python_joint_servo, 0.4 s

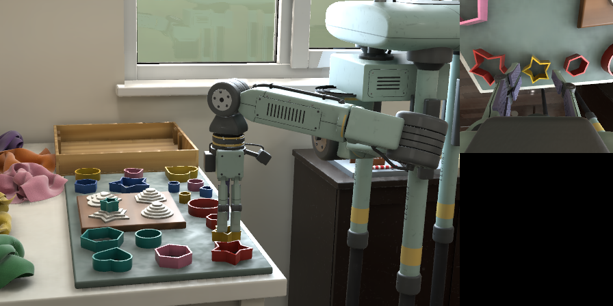R joints -95 100 73 131 -108 -96 -32, 532 160 62, 0 0 -100, -11 -99 0, 59. Torso joints 618. Base. Camera 872 1528 547, -24 -94 -24, -97 24 2
arm.servo_j([-1.652, 1.740, 1.274, 2.280, -1.890, -1.681, -0.561])
arm.gripper.move(0.059)
torso.move(0.618)
base.move(0.000, 0.000, 0.000)

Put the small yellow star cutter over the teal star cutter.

arm.servo_j([-1.649, 1.729, 1.295, 2.286, -1.869, -1.674, -0.564])
